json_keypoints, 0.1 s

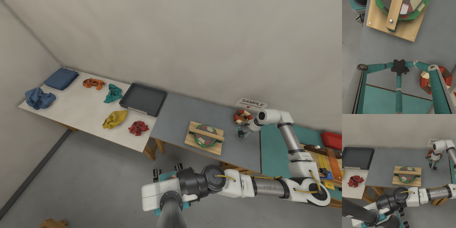R 269 -630 165, 2 -1 -100, 74 -67 3, 31, tips 0 -21 198, 19 11 199, -20 11 199. Base. Camera 49 -26 1045, 49 -9 -87, -19 -98 -1
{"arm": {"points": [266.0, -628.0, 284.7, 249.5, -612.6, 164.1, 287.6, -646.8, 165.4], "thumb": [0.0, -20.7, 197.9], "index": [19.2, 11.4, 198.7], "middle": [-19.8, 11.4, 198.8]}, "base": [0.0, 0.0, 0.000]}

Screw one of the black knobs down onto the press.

{"arm": {"points": [273.7, -550.9, 286.5, 259.4, -545.3, 166.1, 293.7, -557.7, 167.0], "thumb": [0.0, -2.3, 192.6], "index": [-6.6, -1.9, 188.6], "middle": [6.5, -4.3, 187.8]}, "base": [-0.1, -0.1, 0.000]}
